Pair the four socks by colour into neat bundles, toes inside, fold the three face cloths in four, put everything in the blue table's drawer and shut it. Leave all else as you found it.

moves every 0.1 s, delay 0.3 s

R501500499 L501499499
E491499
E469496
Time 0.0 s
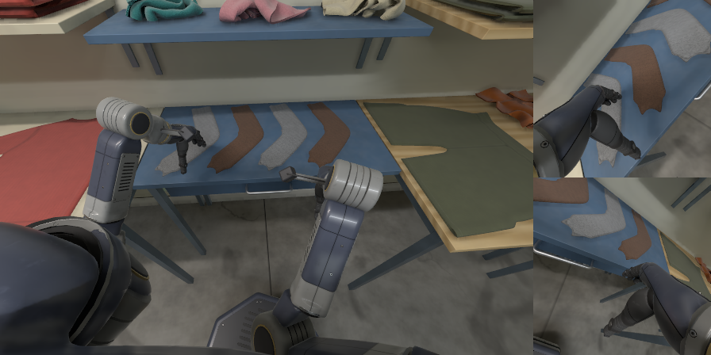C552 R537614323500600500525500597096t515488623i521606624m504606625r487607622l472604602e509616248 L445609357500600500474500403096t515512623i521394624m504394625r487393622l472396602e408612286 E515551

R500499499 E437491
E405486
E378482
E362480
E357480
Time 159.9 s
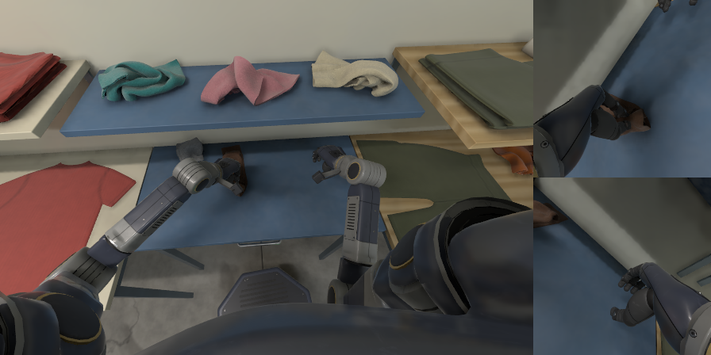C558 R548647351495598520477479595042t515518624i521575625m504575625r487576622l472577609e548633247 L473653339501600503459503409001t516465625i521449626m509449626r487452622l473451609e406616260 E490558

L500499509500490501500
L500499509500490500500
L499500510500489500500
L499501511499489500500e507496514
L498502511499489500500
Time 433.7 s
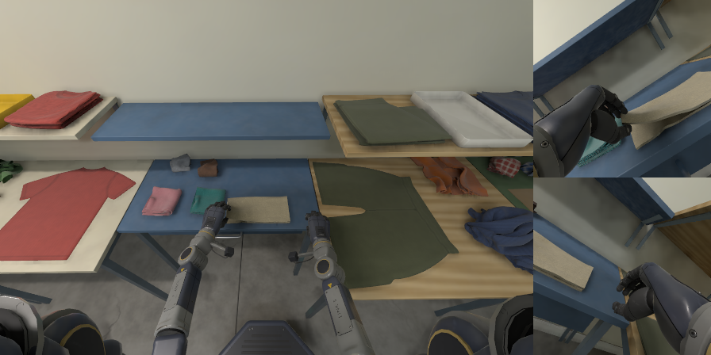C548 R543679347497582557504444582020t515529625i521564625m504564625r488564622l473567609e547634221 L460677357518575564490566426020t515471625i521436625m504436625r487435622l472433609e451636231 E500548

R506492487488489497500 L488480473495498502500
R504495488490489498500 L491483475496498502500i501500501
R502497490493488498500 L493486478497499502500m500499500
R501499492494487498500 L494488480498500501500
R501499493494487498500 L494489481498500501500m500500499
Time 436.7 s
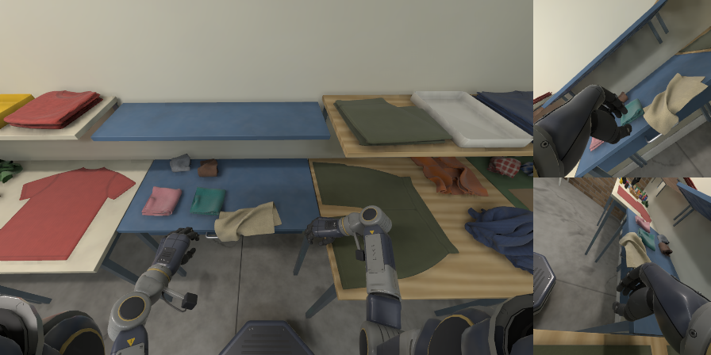C548 R547679328490599503404490525020t515529625i521564625m504564625r488564622l473567609e562636250 L444650313507586550488550415020t515471625i521436625m504436625r487435622l472433609e465618195 E500548

R495499499500503501500t500493500i500508500m500508500r500508500l500508500
R491500498501507503500m500507500
R487500498502510504500
R484499499502513504500
R483499499502514504500
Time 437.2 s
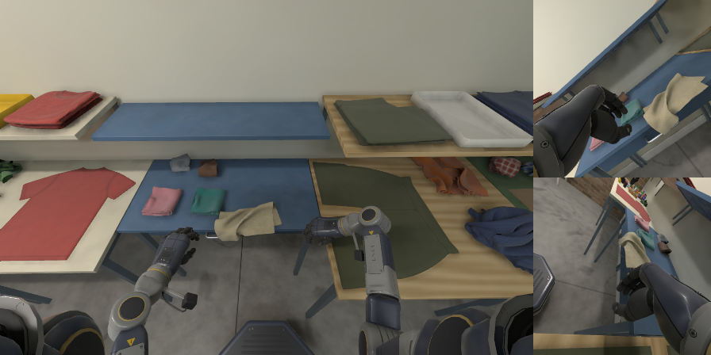C548 R546679328489599503404489527024t515527625i521567625m504567625r488567622l473570609e561636249 L444650313507586550488550415020t515471625i521436625m504436625r487435622l472433609e465618195 E500548

R482500498503514505500
R482500499503514505500
R482500499503514505500
R482500499504514505500
R483500499504514504500
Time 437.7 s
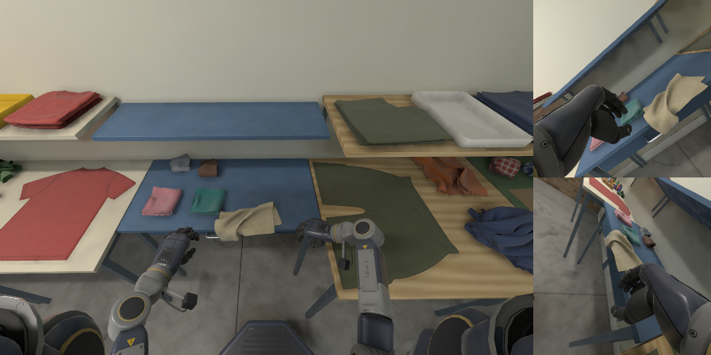C548 R538679328484598509413481546034t515522625i521572625m504572625r488572622l473574609e553637239 L444650313507586550488550415020t515471625i521436625m504436625r487435622l472433609e465618196 E500548

R483500499505514504500
R483501498505514504500
R483500499505514504500e480492478
R483500500506514504500
R483501500506515504500
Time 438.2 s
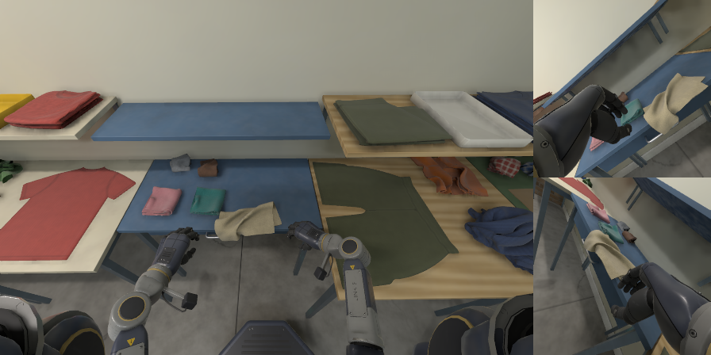C548 R527679328479595522433469568034t515522625i521572625m504572625r488572622l473574609e545635227 L444650313507586550488550415020t515471625i521436625m504436625r487435622l472433609e465618196 E500548

R483501500506515504500
R483502500507516504500e493491482
R482503501508516503500e505494484
R482504502508516502500e523501490
R487504502507513502500e541507500
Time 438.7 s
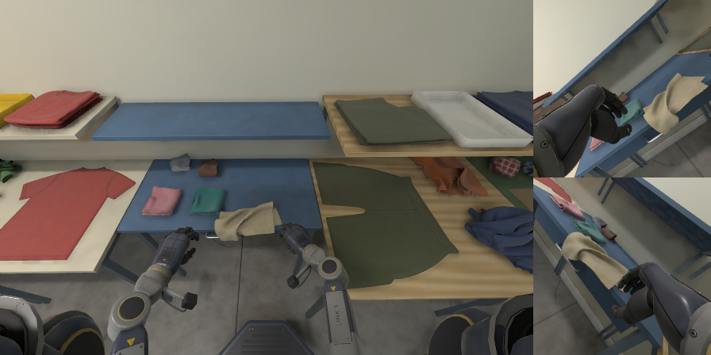C548 R518679329480591537457458580034t515522625i521572625m504572625r488572622l473574609e535630216 L444650313507586550488551415020t515471625i521436625m504436625r487435622l472433609e466618196 E500548

R490504502506510501500e544510510
R491503504505510501500e532509516
R490504505505510501500e518508519
R488505506506511501500
R489507508506510500500
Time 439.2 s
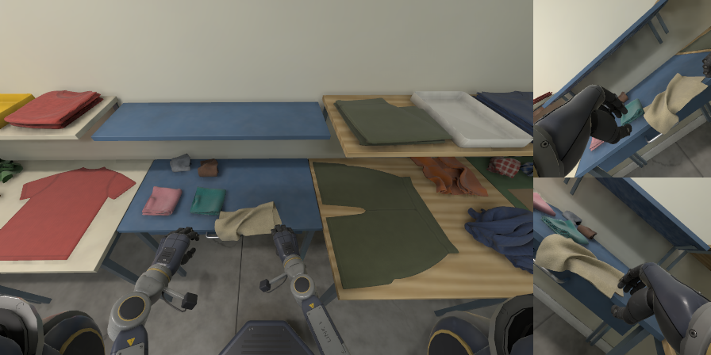C548 R510681331487584553481445581034t515522625i521572625m504572625r488572622l473574609e549631214 L444650314507586550488551415020t515471625i521436625m504436625r487435622l472433609e466618196 E500548

R491509510504508500500
R494514515503506500500
R497519521502504500500
R499517521501502500500
R500512515500501500500
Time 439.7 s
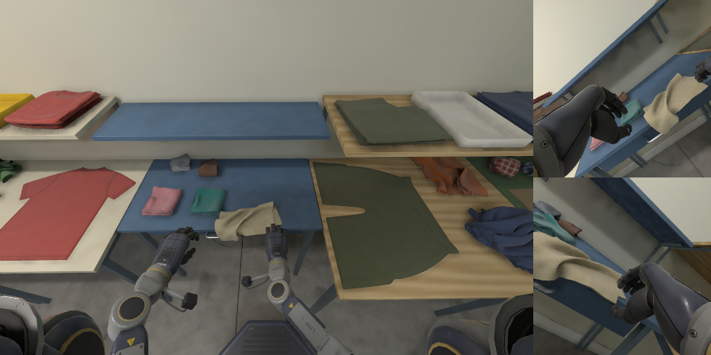C548 R504685335497578562496438578034t515522625i521572625m504572625r488572622l473574609e556635227 L444650314507586550488551415020t515471625i521436625m504436625r487435622l472433609e466618196 E500548

R500506507500501500500
hold
R500500499
R500500499
Rt500503500i500499500m500499500r500499500
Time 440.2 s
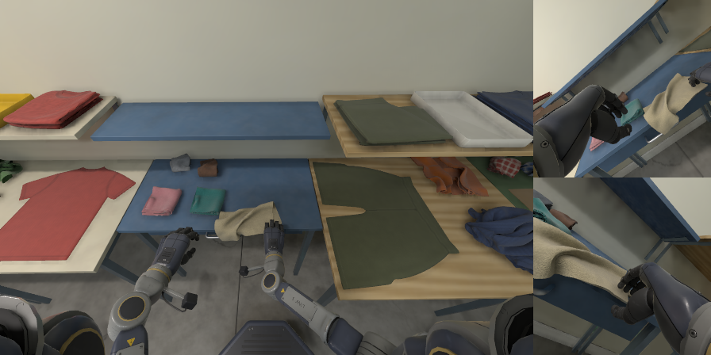C548 R504692344500577564500436577034t515522625i521572625m504572625r488572622l473574609e557637244 L444650313507586550488550414020t515471625i521436625m504436625r487435622l472433609e466618195 E500548

R500499500t500507500i500495500m500495500r500495500l500496500
R500498501
R500498501t500506500i500495500m500495500r500495500l500496500
R501498501t500505500i500495500m500495500r500495500l500495500
R501497501t500504500i500495500m500495500r500495500l500495500
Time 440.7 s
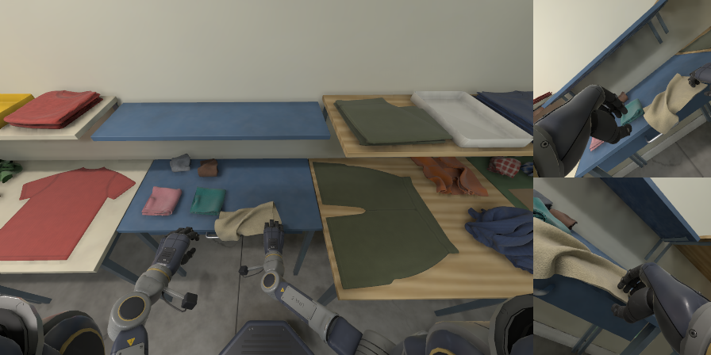C548 R503692344500577564500436577031t515525625i521571625m504571625r488571622l473574609e557637245 L444650313507586550488550415020t515471625i521436625m504436625r487435622l472433609e466618196 E500548

R500498501t500505500i500494500m500494500r500495500l500495500 L501499499
R500498501t500505500i500494500m500494500r500495500l500495500
R500498501t500505500i500494500m500494500r500495500l500495500
R501498501t500505500i500494500m500494500r500495500l500494500
R501497501t500505499i500493499m500494499r500495500l500494500
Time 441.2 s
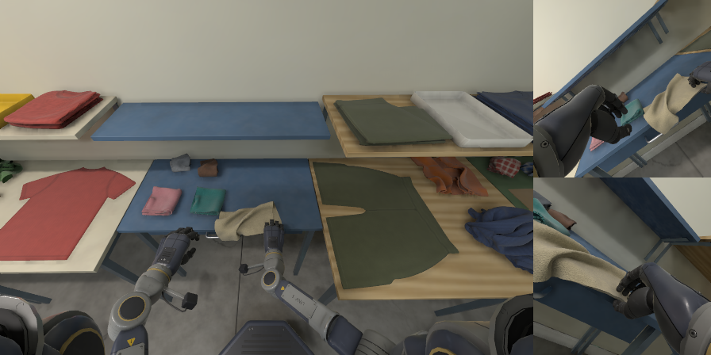C548 R504691346500577564500436577014t515534625i521563626m504563626r488562622l473565609e557637245 L445650313507586550488551415020t515471625i521436625m504436625r487435622l472433609e466618196 E500548

R500498501t500505499i500493499m500493499r500495500l500494500
R500498502t500505500i500493499m500493499r500494500l500494500
R500498501500499500500t500504500i500493499m500494499r500494500l500494500
Rt500501499i500492498m500493499r500494500l500494500
Ri499491498m500493499
